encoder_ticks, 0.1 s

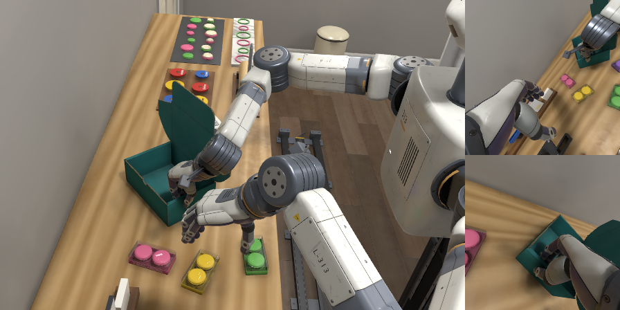R joints 82 22 -99 91 48 -91 111, 600 -91 65, -1 1 -100, 80 -59 -2, 5, tips 17 34 124, 21 55 126, 4 52 125, -12 51 121, -28 50 109. L joints 79 62 -57 121 78 -81 31, 499 220 285, 0 0 -100, -91 42 0, 74, tips 15 -2 124, 21 -91 125, 4 -92 125, -12 -92 122, -28 -94 108. Torso joints 777. Camera 510 754 893, -3 -78 -62, -100 -2 7
2979,2295,924,3088,2592,1015,3308,5,17,34,124,21,55,126,4,52,125,-12,51,121,-28,50,109,2944,2758,1403,3426,2935,1125,2406,74,15,-2,124,21,-91,125,4,-92,125,-12,-92,122,-28,-94,108,777

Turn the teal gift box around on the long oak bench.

2984,2356,909,3167,2564,1076,3242,0,15,47,120,20,46,122,4,50,124,-12,51,121,-28,50,109,2943,2758,1402,3426,2933,1126,2406,75,15,-2,124,21,-92,125,4,-92,125,-12,-92,122,-28,-94,108,778
